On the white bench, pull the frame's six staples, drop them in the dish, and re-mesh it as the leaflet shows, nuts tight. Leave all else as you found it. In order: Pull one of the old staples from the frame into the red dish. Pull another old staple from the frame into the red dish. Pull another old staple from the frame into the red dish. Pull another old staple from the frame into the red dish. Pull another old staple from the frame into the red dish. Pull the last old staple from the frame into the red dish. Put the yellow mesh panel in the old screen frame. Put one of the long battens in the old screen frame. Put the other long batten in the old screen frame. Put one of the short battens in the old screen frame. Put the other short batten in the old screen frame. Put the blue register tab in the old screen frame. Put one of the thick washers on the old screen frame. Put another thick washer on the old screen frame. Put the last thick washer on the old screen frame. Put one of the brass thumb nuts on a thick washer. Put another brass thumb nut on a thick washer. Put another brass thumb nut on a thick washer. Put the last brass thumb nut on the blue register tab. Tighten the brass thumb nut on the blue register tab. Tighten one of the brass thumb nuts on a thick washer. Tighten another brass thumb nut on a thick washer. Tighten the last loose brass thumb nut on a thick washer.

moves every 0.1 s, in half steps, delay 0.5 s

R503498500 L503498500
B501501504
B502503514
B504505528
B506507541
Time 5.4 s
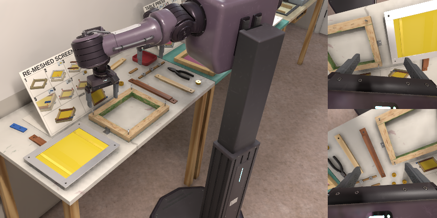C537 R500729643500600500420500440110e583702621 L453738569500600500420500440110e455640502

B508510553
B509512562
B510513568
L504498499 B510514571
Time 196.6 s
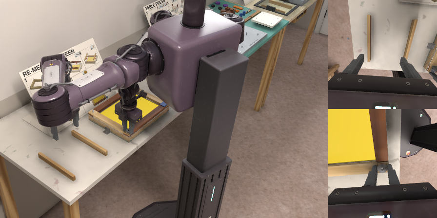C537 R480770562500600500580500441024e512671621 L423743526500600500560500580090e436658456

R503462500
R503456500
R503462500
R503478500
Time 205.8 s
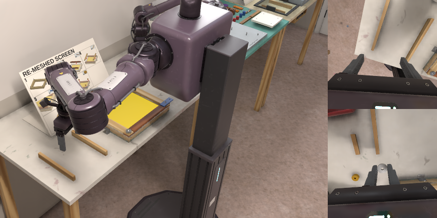C537 R483762673500600500580500440024e545655680 L430743513500600500537500593090e461658449

R449498406e426512458
R449498409e424512451
R449498409
R448498407
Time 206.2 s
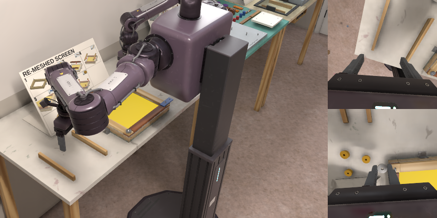C537 R471762652500600500580500440024e529658675 L430743513500600500537500593090e461658449

R451498407
R449498406
R451500407
R451504407e444510412
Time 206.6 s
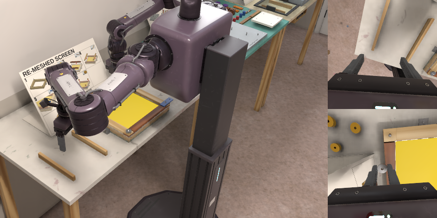C537 R459762631501600500580500440024e513660664 L430743513500600500537500593090e461659449

R451506410e449508406
R461508425
R471506447
R487502473
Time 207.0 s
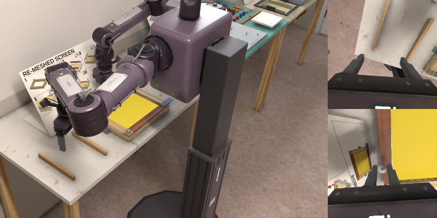C537 R447762610501600500580499440024e499664649 L430743513500600500537500593090e461659449

R500500494
hold
hold
hold
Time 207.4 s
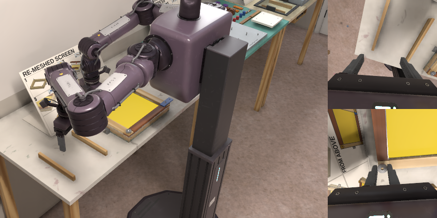C537 R437764592501600500580500440024e491666631 L430743513500600500537500593090e461658449

hold
hold
R506498500
hold
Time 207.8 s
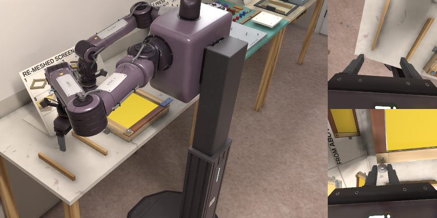C537 R435764590500600500580500440024e490667630 L430743513500600500537500593090e461658449

hold
hold
hold
R511506514
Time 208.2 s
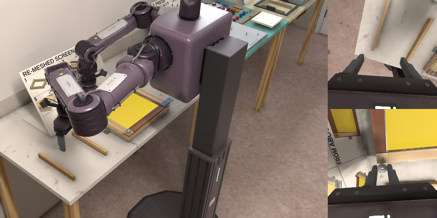C537 R435764590500600500580500440024e490667630 L430743513500600500537500593090e461658449

R520514525
R517512520
R507504507
R501504501
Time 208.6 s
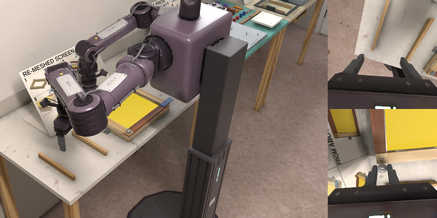C537 R436764590500600500580500440024e490667630 L430743513500600500537500593090e461658449

R501506499
R503506500
R504504501
hold
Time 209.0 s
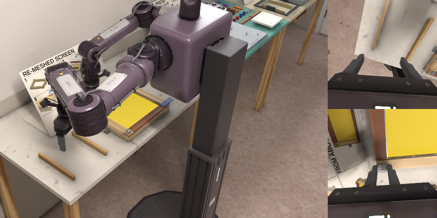C537 R438767593500600500580500440024e492668634 L430743513500600500537500593090e461658449

hold
hold
hold
R503506500
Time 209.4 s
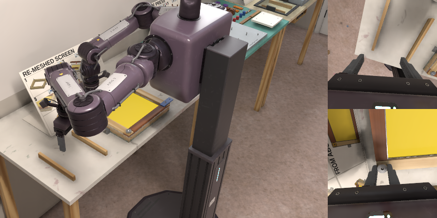C537 R438768593500600500580500440024e492669633 L430743513500600500537500593090e461658449

R503512500500500500512
hold
hold
hold
hold
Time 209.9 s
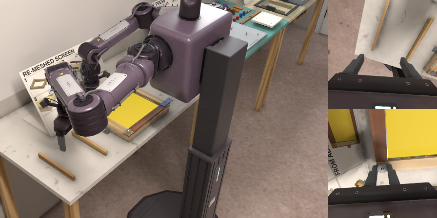C537 R438768593500600500580500440024e492669633 L430743513500600500537500593090e461658449

hold
R504494501
R506470506
R512450517
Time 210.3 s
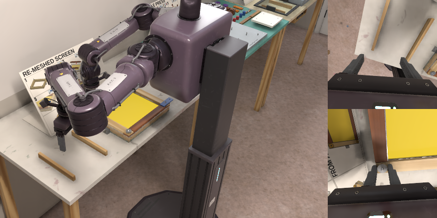C537 R438770593501600500580500440036e492670633 L430743513500600500537500593090e461658449

R530460546
R548482574e535480573
R556494588e546484579
R556498591e555488576
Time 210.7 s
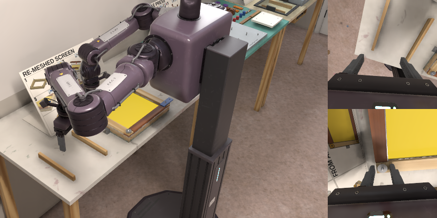C537 R438767594500600500580500440036e492668634 L430743513500600500537500593090e461658449

R555500590e556488569
R555500587e559488563
R555498587e563488559
R555498590e567488554
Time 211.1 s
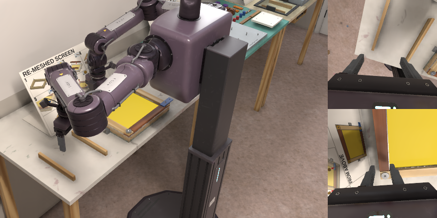C537 R447762608500600500580500440036e500663650 L430743513500600500537500593090e461658449

R556500591e566488547
R555500590e568486542
R553498588
R555500590
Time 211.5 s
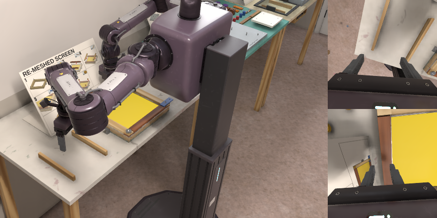C537 R458762628500600500580500440036e514661665 L430743513500600500537500593090e461658449

R555498590
R555498590
R555500590e560488519
R555500590e555488512
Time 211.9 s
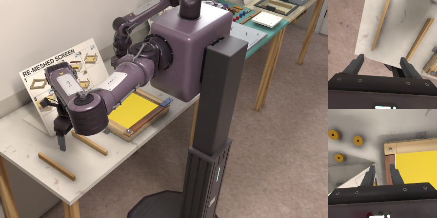C537 R470762648500600500580500441036e530658675 L430743513500600500537500593090e461658449

R553498588e552492509
R553498588e551498508
R555500590e545500505
R556500588e537496502
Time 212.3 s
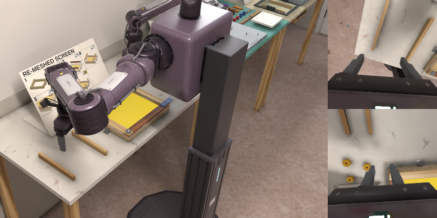C537 R482762668500600500580500441036e545656680 L430743513500600500537500593090e461658449

R553500588e531498502
R553500588e524500501
R553504588
R550506586
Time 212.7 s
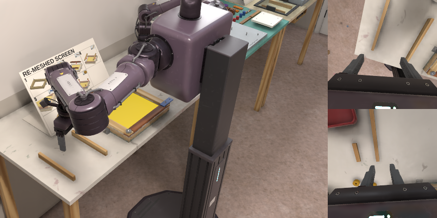C537 R494762688500600500580500440036e557655682 L430743513500600500537500593090e461658449

R545508569e503516500
R533506549
R519504524
R504500507
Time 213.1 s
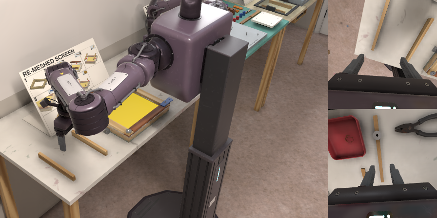C537 R505762708500600500580500441036e564654682 L430743513500600500537500593090e461658449

hold
hold
hold
hold
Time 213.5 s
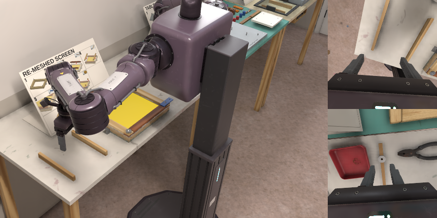C537 R513764720500600500580500440036e565657682 L430743513500600500537500593090e461658449

R500498497
hold
hold
hold
